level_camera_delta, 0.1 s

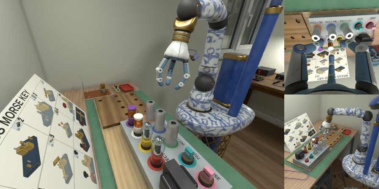R 105 173 455, -18 97 -18, -10 -20 -98, 49, tips 0 -32 146, 28 16 147, -28 16 147. Base. Camera 434, 1 44 90, 100 -1 0

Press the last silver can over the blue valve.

done
